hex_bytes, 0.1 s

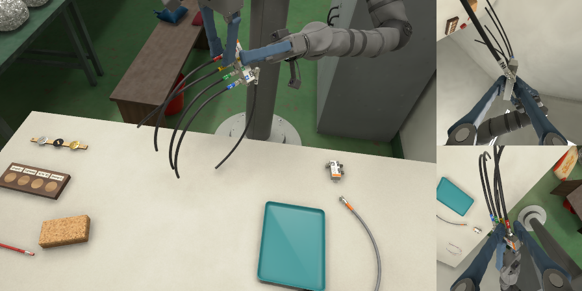R -6 417 583, 5 100 5, -65 -1 76, 21. L 37 443 600, -80 -21 -55, 53 -67 -52, 16. Camera 753, -3 78 62, 100 4 0

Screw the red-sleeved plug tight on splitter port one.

800800800800800800D4D7F67C080077D808532FF7
